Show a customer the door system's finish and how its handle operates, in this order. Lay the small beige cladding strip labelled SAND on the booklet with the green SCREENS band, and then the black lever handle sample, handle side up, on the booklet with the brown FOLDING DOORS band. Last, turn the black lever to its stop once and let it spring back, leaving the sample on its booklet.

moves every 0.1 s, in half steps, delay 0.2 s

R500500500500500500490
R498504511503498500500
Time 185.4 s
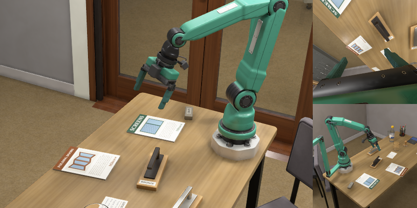C529 R495704632462592489569520431110

R498512527506496498481
R497524555512494499500
R497536580516490498471
R501544604521486494500
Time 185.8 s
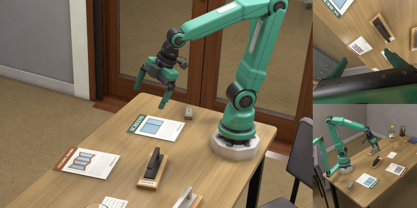C529 R495705634463592490570521432110

R506552621522484493472
R515556629523482490500
R521558632523480488490
R530558633522480486500
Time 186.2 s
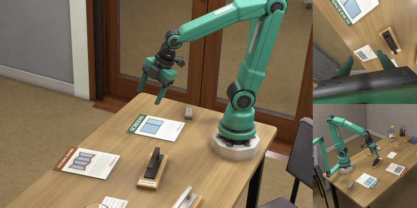C529 R496713652466594499577527441071

R539560631520478487500
R547560629519478486500
R557560625516478485500
R566562621514478482500
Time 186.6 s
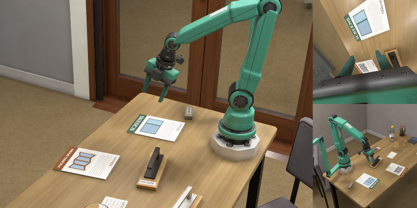C529 R500721669472596505584527452061

R573562617512478483500
R581562611510478483500
R587562605507476482500
R593562597506476481500
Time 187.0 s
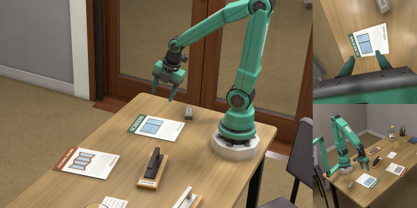C529 R510731688480597510591522465061

R601564591504476482500
R603562580501476484500
R601558567499478486500
R587548552499482488500
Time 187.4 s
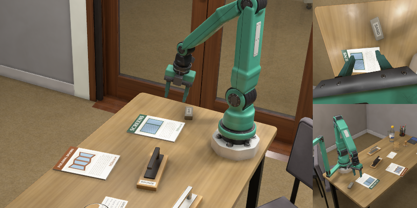C529 R524741702488599510597514478061

R569536538498486491500
R546524525499490496500
hold
R512506506
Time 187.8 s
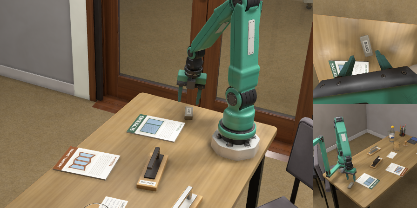C529 R536748710494599509599507488061

hold
hold
R501500502
hold
hold
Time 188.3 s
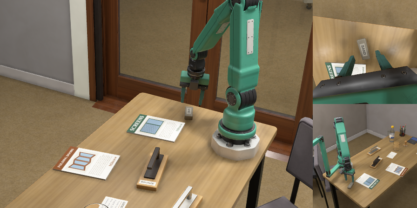C529 R539750711494599509599507490061

R498510501
R495526504500498500500
R492546503
R491562504501498502500
R494564505
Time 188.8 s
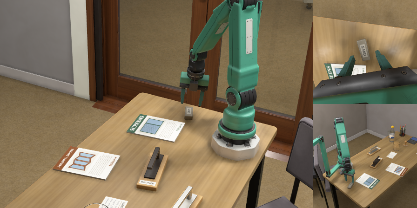C529 R538752712494599509599507490061

R495558504
R497540502
R498522501
hold
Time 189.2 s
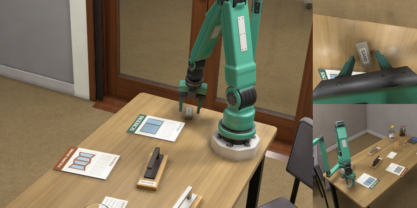C529 R537762713494599509599507490061

R500502500501498502468
hold
R500500500500500500500
R500500500
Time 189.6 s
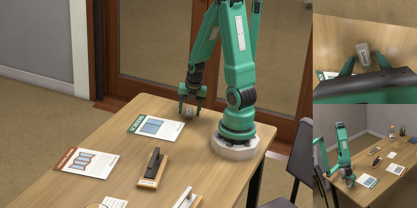C529 R537763713493599510599508491061

hold
hold
R500500500500500500495
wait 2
R499484498
R495466496500496500500
R481446484500490500500
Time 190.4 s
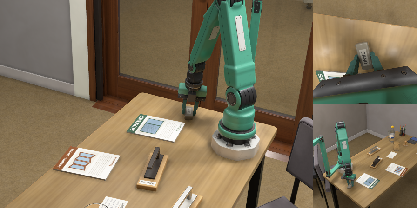C529 R537763713493599510599508491034

R464440472500480500500
R442448453500470500500
R427464440500462500500
R414480429500456500500
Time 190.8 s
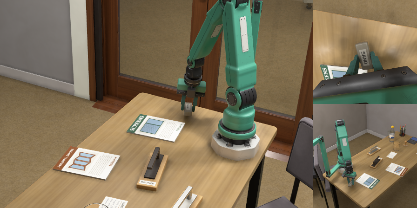C529 R535757711493599509600508495034

R408492424500454500500
R404500419500454500500
R403506418500454500500
R409518423500458500500
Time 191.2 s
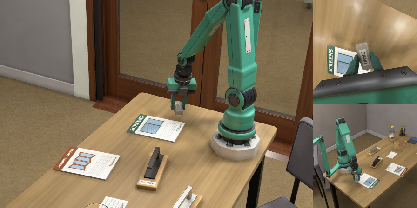C529 R523752701491599508598508518034

R421528432500466500500
R441534449500476500500
R462536466500484500500
R478526481
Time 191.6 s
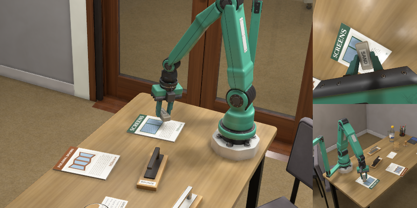C529 R507755688490599505591507542034

hold
hold
hold
hold
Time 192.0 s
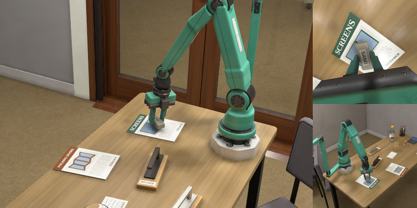C529 R504758685489599504588507546034

R500508500
R501514502
R501518502
R500516500
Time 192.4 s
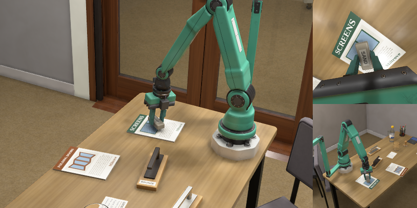C529 R504759685489599504588508546034

R500512500
R500508500
R500506500
hold
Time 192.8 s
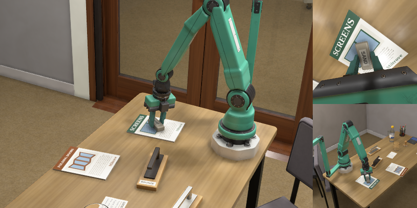C529 R504762685489599504588507546034

hold
hold
R500500500500500500500
hold
hold
hold
R500500500500500500522
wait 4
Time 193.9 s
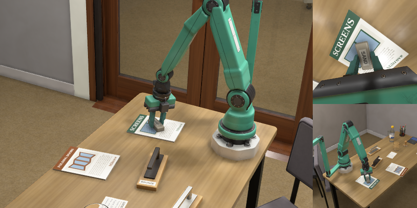C529 R504762685489599505588508546047

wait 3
R502482499
R500460497499504498500
R500436490497516500500
R500420480494528499497
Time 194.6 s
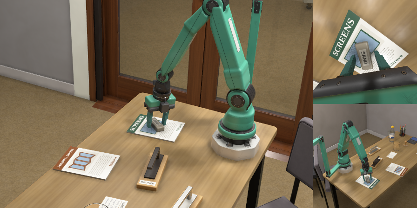C529 R504761685489599505588508546056

R499412456494538499500
R497414427492540499500
R498434394490538497500
R497458372492534496495
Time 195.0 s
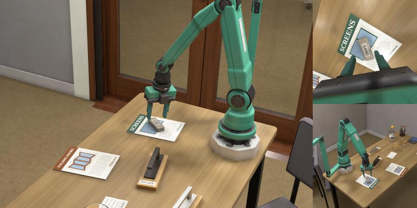C529 R504748681490599504594508532053

R497480357491532494500
R497492350494530495500
R497498347494530495500
R497500347495530494500
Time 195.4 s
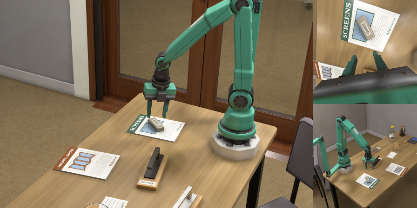C529 R503741665492600501599508515048

R497502347495530494500
R498502348498532494500
R497502357498532494500
R498502371499530496500
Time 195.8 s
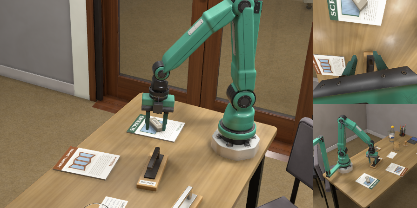C529 R502741641495600499600505498048

R499502396500524497500
R498502421500516497500
R498504451
R499502476500504500500
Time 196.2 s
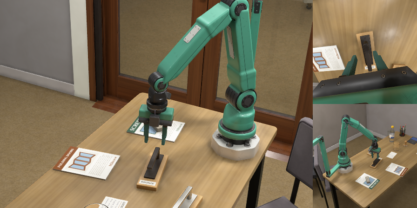C529 R502740620498600499598502482048

hold
hold
hold
R499518498
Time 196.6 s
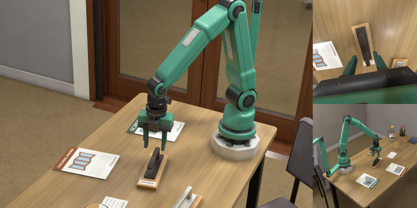C529 R502741614499600499597501478048

R499536498
R499556498
R499566498
R499562498
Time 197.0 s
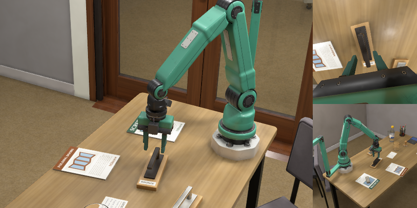C529 R502745614499600499597501478048

R500552500
R500532500
hold
hold
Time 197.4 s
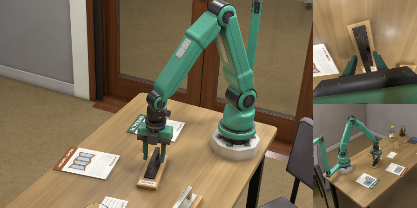C529 R502753613499600499597501478048

R500502500500500500460
R500500500500500500460
R500500500500500500461
hold
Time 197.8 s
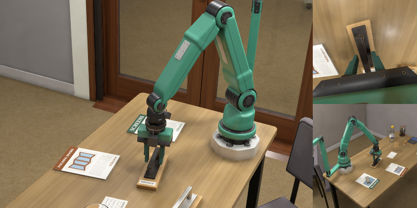C529 R502755614499600499597501478028

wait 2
R497482500500496500500
R496464501500492500500
R484448502500482500500
R474446505500472500500
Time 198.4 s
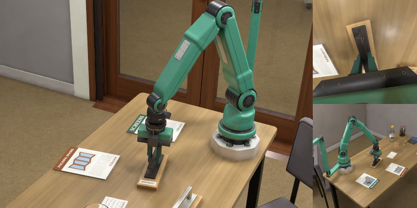C529 R502754614499600499598501479017

R456450508500460500500
R443460511500454500500
R431472512502452499500
R427482513502450499500
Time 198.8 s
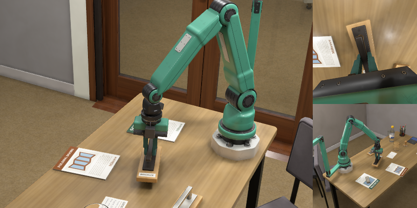C529 R497746614499600499600501495017

R424490512500450500500
R422494513500450500500
R424496512500450500500
R425498514500450500500
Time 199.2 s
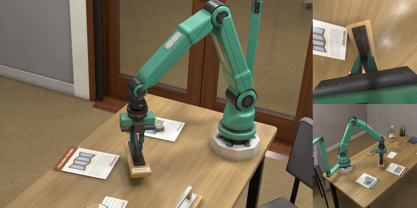C529 R485743616500600500597501522017

R427498513500450500500
R427498513500450500500
R427498513500450500500
R427498513500450500500
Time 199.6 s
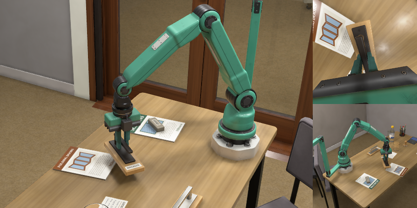C529 R473743618500600500587500549017

R428498514500450500500
R430498513500450500500
R430498513500450500500
R431502512500450500500
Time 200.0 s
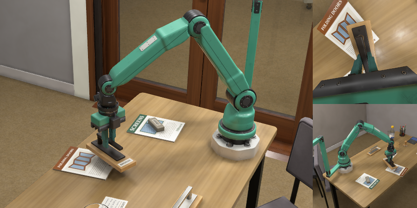C529 R462743621500600500570500571017

R431506512500450500500
R434510512500452500500
R440516510500454500500
R452522509500460500500
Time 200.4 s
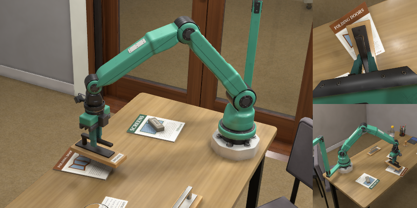C529 R451744622501600500548500588017

R462526506500468500500
R474526505500476500500
R484518502
hold
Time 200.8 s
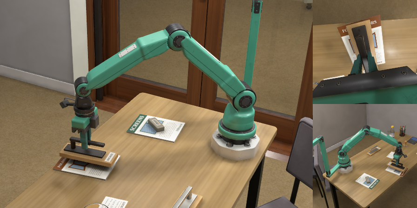C529 R442748624501600500526500596017

R497502500500498500500
hold
R500498500
hold
R500500500
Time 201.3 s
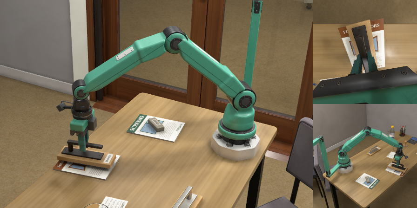C529 R441750624501600500523500597017

R500508500
R500514500
R500516500
R500512500
R500508500
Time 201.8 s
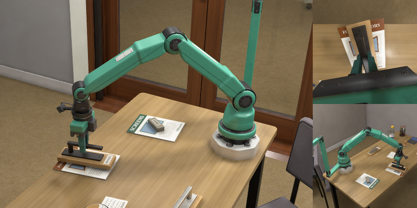C529 R441752624501600500523500597017

R500504500
R500502500
hold
hold
R500498500
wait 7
R500500500500500500527
hold
hold
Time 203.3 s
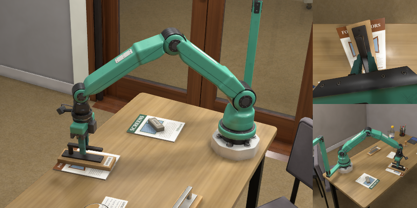C529 R441753624501600500524499597017

hold
hold
hold
hold
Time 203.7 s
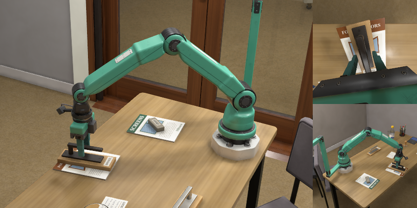C529 R441753624501600500524499597044

hold
R502482499500510500540
R504466499500518500500
R504450499500524503500
R504450499500530503500
R503462500500554503500
R502480499500582500500
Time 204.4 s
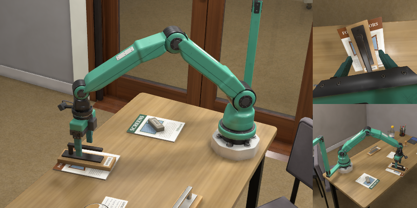C529 R442749624501600500531500595084

R500492500500602500500
R500498500500612500500
R500500500500614500500
R500500500500616500500
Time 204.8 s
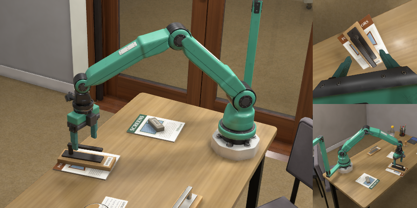C529 R442744624500600500564500577084

R500500500500616500500
R500502500500612500500
R500508500500594500500
R500514500500572500500
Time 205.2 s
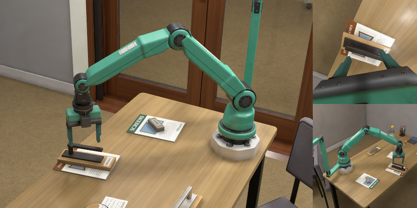C529 R442744624500600500597500524084

R500514500500542500500
R500508500500522500500
hold
hold
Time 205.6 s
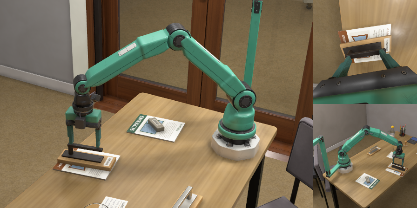C529 R442746624500600500598500479084

hold
hold
R501508502
R503518500
R506530501
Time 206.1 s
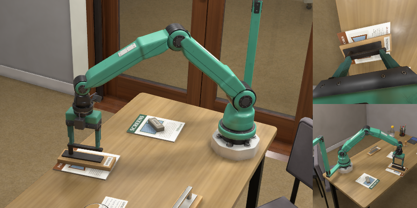C529 R442746624500600500597500476084

R508534501
R510544503500498500500
R511550504500494500500
R513552510500482500500
R514552515500470500500
R513552520500460500500
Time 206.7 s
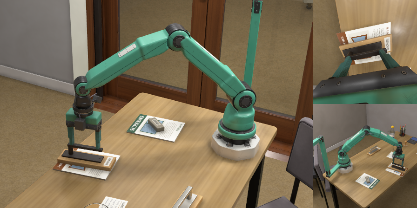C529 R442747624500600500597500477084

R512552523500454500500
R511552524500450500500
R509552526500448500500
R509552526500450500500
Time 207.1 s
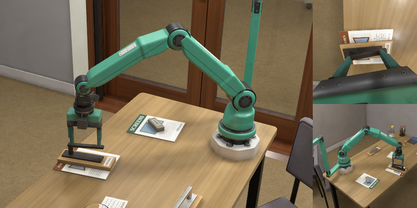C529 R443747627500600500600500497084

R508552524500452500500
R507552522500456500500
R507552520500460500500
R506552515500468500500
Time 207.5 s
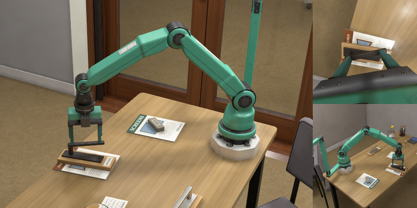C529 R442747630500600500597500523084

R507552512502474499500
R507552510500478497500
R507552510500482497500
hold
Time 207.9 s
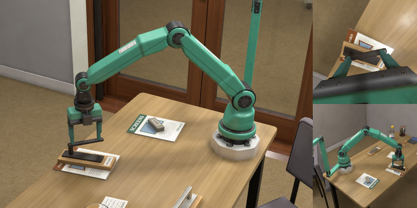C529 R442747632499600500592501539084

hold
hold
hold
R511556504500498500500
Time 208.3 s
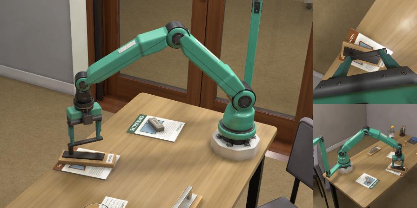C529 R441747633500600500590500544084

R511558504500496500500
R510560507500492500500
R509560508500486500500
R507560510500480500500
R506560511500476500500
